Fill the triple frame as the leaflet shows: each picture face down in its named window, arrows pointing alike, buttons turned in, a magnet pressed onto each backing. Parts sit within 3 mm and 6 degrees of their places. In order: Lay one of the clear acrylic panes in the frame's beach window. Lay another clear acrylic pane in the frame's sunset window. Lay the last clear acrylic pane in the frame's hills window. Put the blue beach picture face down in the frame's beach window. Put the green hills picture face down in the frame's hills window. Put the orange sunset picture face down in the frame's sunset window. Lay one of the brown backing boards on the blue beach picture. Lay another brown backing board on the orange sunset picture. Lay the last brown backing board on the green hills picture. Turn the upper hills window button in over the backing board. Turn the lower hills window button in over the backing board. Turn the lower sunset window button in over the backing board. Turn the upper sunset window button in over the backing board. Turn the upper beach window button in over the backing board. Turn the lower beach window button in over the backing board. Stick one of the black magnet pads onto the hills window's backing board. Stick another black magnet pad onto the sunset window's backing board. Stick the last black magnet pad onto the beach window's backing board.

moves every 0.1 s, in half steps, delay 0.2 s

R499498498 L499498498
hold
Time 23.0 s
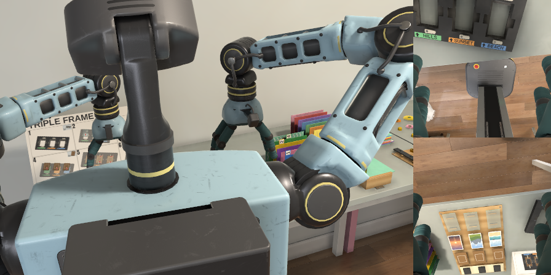C525 R517604449500600500402500479112t519434631i519566631m481566631r481434631e580538406 L437622476500600500598500521112t519566631i519434631m481434631r481566631e391573415

hold
hold
hold
R500500496 L500500496
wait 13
B501498500
B505492502
B511484503
L504500502 B517475505
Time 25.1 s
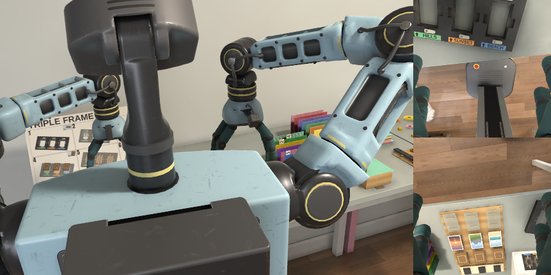C525 R517604449501600500402501479112t519434631i519566631m481566631r481434631e581538407 L437622477500600500598500521112t519566631i519434631m481434631r481566631e391573416

B522467506
B526460508
B530454509
B534450510
B537446510
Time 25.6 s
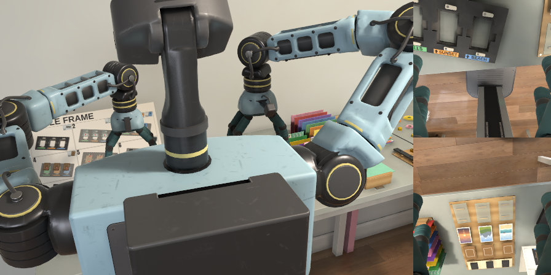C525 R530604466501600500403500476112t519434631i519566631m481566631r481434631e594538425 L449622491500600500597500524112t519566631i519434631m481434631r481566631e405573429

B538443511
B539440511
B540440512
B540441511
B538443511
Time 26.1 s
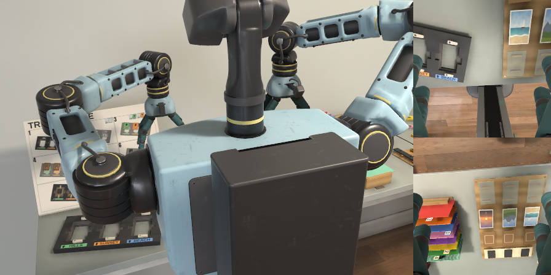C525 R548604491501600500404500473112t519434631i519566631m481566631r481434631e611538449 L467622513500600500596500527112t519566631i519434631m481434631r481566631e422573447

R496498498 B536446511
B533450510
B530455509
B525461507
B521469506
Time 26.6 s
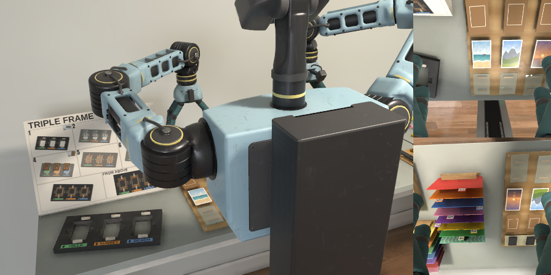C525 R568605520500600500405500469112t519434631i519566631m481566631r481434631e634538484 L485622539500600500595500531112t519566631i519434631m481434631r481566631e445573474

B516476504
B511484503
hold
hold
hold
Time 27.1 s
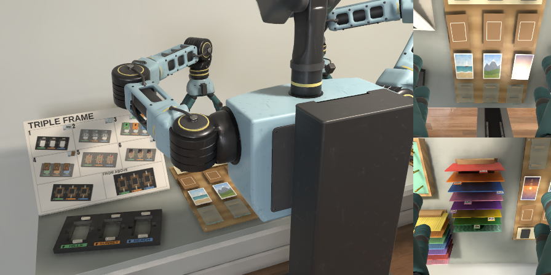C525 R575605531500600500405500467112t519434631i519566631m481566631r481434631e641538496 L492622549500600500595500532112t519566631i519434631m481434631r481566631e452573483

hold
hold
hold
hold
hold
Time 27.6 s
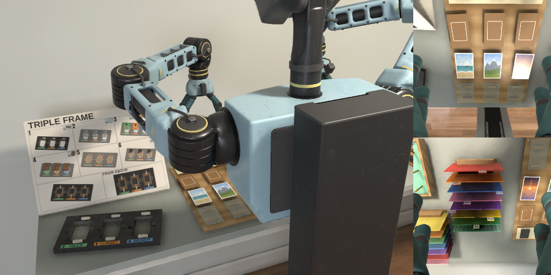C525 R574605531500600500405500468112t519434631i519566631m481566631r481434631e641538495 L492622549500600500595500532112t519566631i519434631m481434631r481566631e453573483

hold
R503498501t500509500i500491500m500491500r500509500
R509500508t500512500i500488500m500488500r500512500
R519500521t500511500i500489500m500489500r500511500
R526500529t500511499i500490499m500490499r500510499
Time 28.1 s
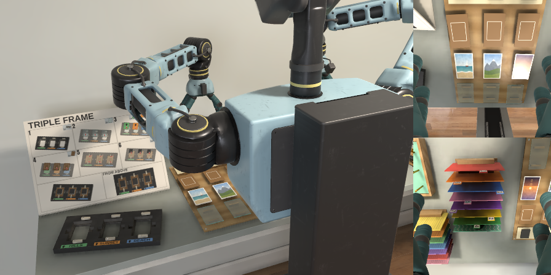C525 R574604531500600500405500468107t519439632i519562632m481562632r481438632e641538495 L491622549500600500595500532112t519566631i519434631m481434631r481566631e453573483

R532500535t500511500i500489500m500489500r500511500
R534498536t500511495i500489497m500489497r500511497
R535498537t500513488i500488491m500488491r500512491
R536498539t500514484i500486485m500486485r500514485
R535500540t500506496i500491496m500491496r500509496
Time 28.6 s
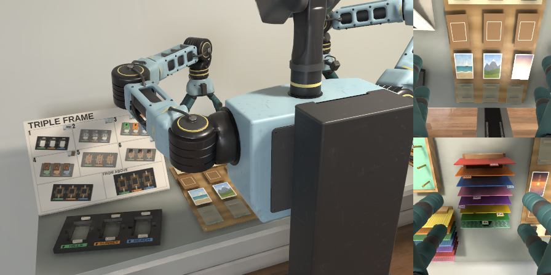C525 R581604538500600499405500467068t519459627i519543629m481543629r481457629e644541496 L492622549500600500595500532112t519566631i519434631m481434631r481566631e453573483

R534500538t500506500i500486497m500486497r500514497
R533500537t500502497i500496494m500496494r500504494
R531498533i500499493m500499493r500501493
R524498525t500501494i500502494m500502494r500498494
R517498518t500501499i500499499m500499499r500501499
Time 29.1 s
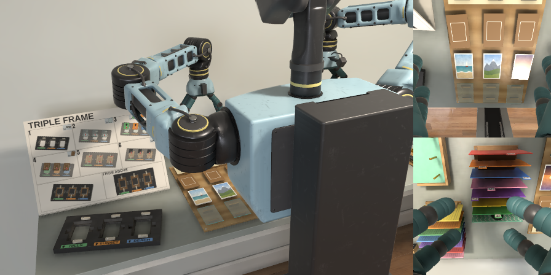C525 R587605545500600499405500467045t519469618i519530620m481530620r481470620e646543497 L492622549500600500595500532112t519566631i519434631m481434631r481566631e453573483

Rt500508496i500488496m500488496r500512496
R504498502t500500499i500499498m500499498r500501498
Rt500498500
hold
Ri500503500m500503500r500497500
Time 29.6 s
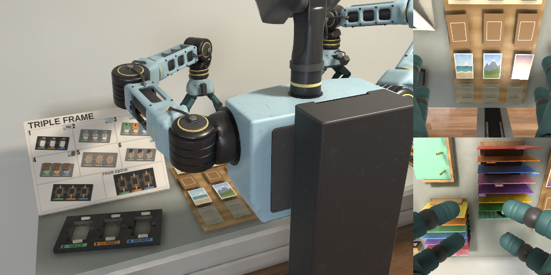C525 R590604549500600500405500467040t519471614i519527614m481527614r481473614e647544497 L492622549500600500595500532112t519566631i519434631m481434631r481566631e453573483

hold
hold
hold
R500498496
R499498494
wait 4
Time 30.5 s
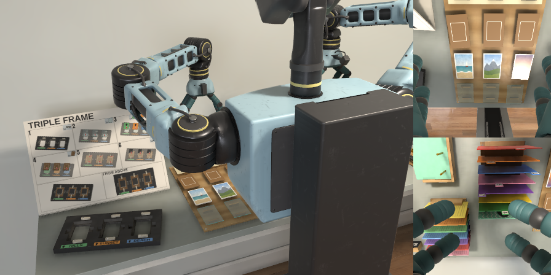C525 R590604548500600500405500467045t519469615i519530614m481530614r481470614e647544497 L492622549500600500595500532112t519566631i519434631m481434631r481566631e453573483

L505502497500500496500
L522510494499498487500
L547520494497496471500e495518499
L577528490496492454500e492524498
L606528487495486436500e485534495
L633522483491476417500e483540494
